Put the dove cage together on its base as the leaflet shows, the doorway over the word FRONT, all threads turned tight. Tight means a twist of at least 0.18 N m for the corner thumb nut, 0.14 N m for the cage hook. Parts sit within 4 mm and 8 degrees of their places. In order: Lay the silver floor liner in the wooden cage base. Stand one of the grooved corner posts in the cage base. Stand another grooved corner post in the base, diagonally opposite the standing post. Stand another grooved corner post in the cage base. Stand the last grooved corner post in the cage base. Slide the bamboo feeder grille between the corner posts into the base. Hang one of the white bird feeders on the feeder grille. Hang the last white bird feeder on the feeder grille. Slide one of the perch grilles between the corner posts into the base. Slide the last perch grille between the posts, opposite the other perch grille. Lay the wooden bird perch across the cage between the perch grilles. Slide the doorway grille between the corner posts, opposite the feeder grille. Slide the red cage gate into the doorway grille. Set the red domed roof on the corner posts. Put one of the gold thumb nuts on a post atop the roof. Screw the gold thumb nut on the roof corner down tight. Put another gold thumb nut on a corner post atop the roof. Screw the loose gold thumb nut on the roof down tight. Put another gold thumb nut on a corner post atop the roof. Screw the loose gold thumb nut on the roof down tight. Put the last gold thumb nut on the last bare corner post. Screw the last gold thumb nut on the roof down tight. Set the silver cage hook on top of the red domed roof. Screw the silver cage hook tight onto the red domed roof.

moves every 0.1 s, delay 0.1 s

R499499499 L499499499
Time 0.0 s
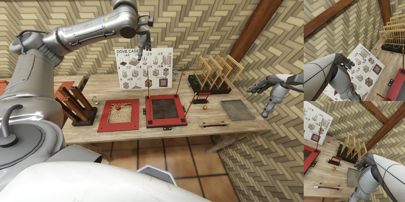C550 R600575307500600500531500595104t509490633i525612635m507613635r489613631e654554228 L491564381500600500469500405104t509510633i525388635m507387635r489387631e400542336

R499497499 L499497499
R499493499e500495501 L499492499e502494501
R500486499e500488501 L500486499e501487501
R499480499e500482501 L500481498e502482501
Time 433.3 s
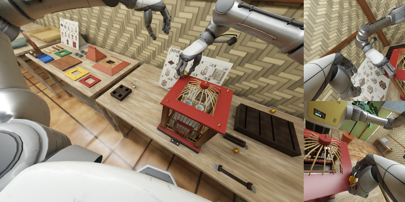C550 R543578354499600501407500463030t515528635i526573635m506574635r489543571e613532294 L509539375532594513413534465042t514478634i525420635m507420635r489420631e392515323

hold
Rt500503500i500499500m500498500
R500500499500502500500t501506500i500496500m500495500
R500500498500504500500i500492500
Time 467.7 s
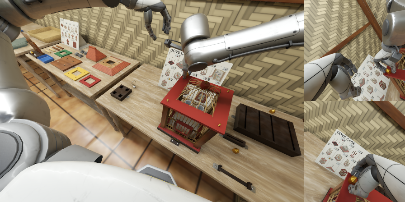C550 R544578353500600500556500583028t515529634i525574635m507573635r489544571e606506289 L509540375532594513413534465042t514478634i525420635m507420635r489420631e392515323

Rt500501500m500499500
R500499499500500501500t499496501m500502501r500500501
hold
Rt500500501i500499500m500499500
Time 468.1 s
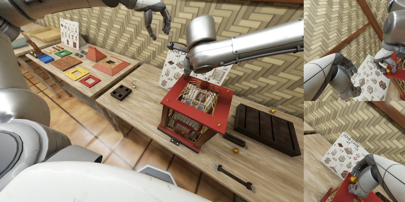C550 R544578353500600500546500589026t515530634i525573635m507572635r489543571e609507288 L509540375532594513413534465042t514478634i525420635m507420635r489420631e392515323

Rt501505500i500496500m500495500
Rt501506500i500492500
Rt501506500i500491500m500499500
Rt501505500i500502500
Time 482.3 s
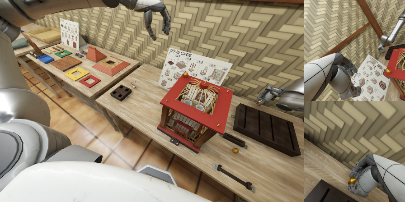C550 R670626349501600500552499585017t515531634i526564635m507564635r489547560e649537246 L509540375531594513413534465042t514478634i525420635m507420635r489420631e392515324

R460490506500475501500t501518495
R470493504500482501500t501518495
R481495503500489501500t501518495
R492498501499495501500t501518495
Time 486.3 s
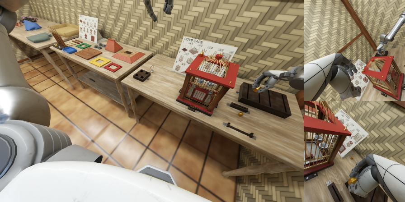C550 R651598352500600501515499599017t515531634i526564635m506564636r489547560e646519242 L509520375532594513413534465042t514478634i525420635m507420635r489420631e396509324

R499446500t500517495 L499463499
R499445499t500517495 L500472499
R497446499499499500500t500517495e493483500 L499482499
R494450500499497500500t500517495e493485503
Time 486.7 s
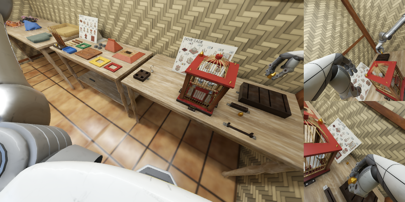C550 R651575352500600501515499599017t515531634i526564635m506564636r489547560e645511238 L509504375531594513413534465042t514478634i525420635m507420635r489420631e401503324

R489456502500493500500t500517495e493488506
R483463502500490500500t500517495e493489508
R477470503500486500500t500517495
R471477504500482499500t500517495
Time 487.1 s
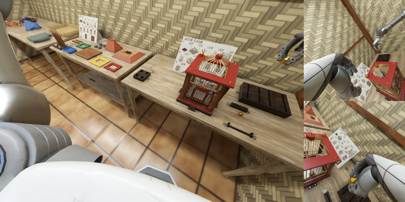C550 R647556353499600501505499600017t515531634i526564635m506564636r489547560e642505238 L509502375531594513413534465042t514478634i525420635m507420635r489420631e401502324

R465484505499478500500t500517495
R460491506499474500500t500517495
R455496506500471500500t500517495 L499499499
R453498507500470501500t500517495e492504527
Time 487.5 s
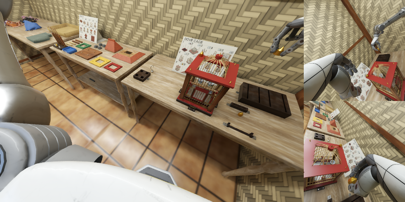C550 R633549355500600500473500596017t515531634i526564635m506564636r489547560e640505243 L509502375531594513413534465042t514478634i525420635m507420635r489420631e401502324

R452499506500469501500t500517495e489503531
R451499507500469500500t500517495
R451500507499469500500t500517495
R452500507499469501500t500517495
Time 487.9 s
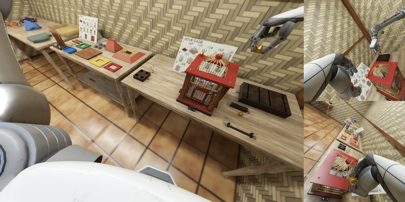C550 R612548358500600501432500574017t515531634i526564635m506564636r489547560e636506254 L509502375531594513413534465042t514478634i525420635m507420635r489420631e401502324

R452501507499469501500t500517495e478509542
R452500507500469500500t500517495e474507542
R451500506500469500500t500517495e470508543
R452500506499470501500t499517495e465509544
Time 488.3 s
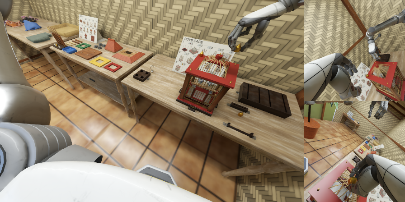C550 R591549362500600501406500534017t515531634i526564635m506564636r489547560e628509270 L509502375531594513413534465042t514478634i525420635m507420635r489420631e401502323

R452500507499470500500t499517495e459509544
R452500507500469500500t499517495e453508543
R453501506500470500500t499517495e449508540
R457504505500473500500t499517495e449509536
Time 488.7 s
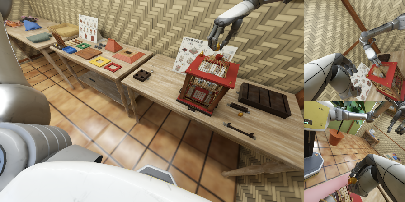C550 R570549365500600500401500488017t515531634i526564635m506564636r489547560e612512288 L509502375531594513413534465042t514478634i525420635m507420635r489420631e401502323

R464512504500477500500t499517495e454512530
R474523502500483500500t499517495e468516522
R484533500500489499500t499517495e483519515
R494540499t499517495e498522508
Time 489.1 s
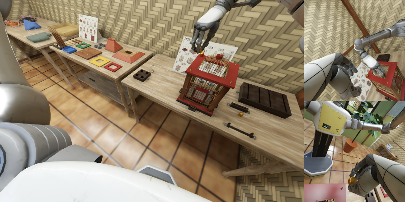C550 R555554367499600500411499455017t515531634i526564635m506564636r489547560e596516299 L509502375532594513413534465042t514478634i525420635m507420635r489420631e402502323

R500539498500499500500t499517495e504522505
R502530498t499517495e504518503
R500518498t499517495
R500508498t499517495
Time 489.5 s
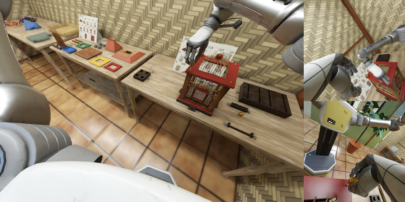C550 R553571368500600499413500451017t515531634i526564635m506564636r489547560e597524301 L509502374531594513413534465042t514478634i525420635m507420635r489420631e401502323

Rt499517495
Rt499517495m500491496
Rt499517495
Rt499517495
Rt499517495
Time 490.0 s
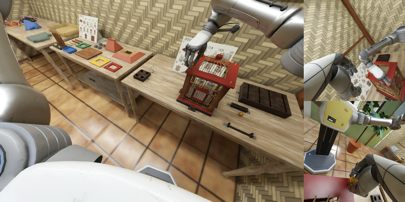C550 R553573368500600500413500451017t515531634i526564635m507564636r489547560e598526301 L509502375532594513413534465042t514478634i525420635m507420635r489420631e401502323

Rt499517495
Rt499517495
Rt499517495
Rt499517495
Rt499517495
Rt499517495
Rt499517495
Rt499517495
R501499497t499517495
R502500497t499517495
Rt499517495
R501499498t499517495
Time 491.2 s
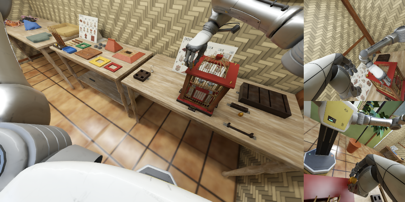C550 R553573368500600500413500451017t515531634i526564635m507564636r489547560e598526301 L509502375532594513413534465042t514478634i525420635m507420635r489420631e402502323

Rt499517495i498492498
Rt498517495
R501501499t498517495
R503503499t498517495
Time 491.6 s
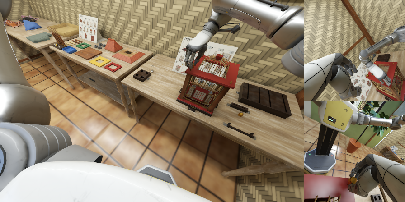C550 R553573367500600500413500451017t515531634i526564636m507564636r489547560e598526301 L509502375532594513413534465042t514478634i525420635m507420635r489420631e401502323

R503504499t498517495
R502504499t498517495
R501504498t498517495
R500505498t498517495
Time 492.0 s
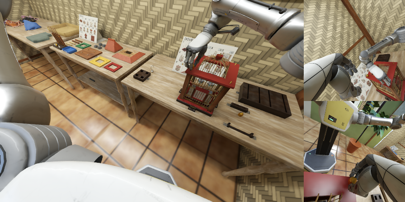C550 R554575368500600500413500451017t515531634i526564636m507564635r489547560e598527301 L509502375532594513413534465042t514478634i525420635m507420635r489420631e401502323

R500507498t498517495
R501499498t498518495
Rt498518495
Rt498517495
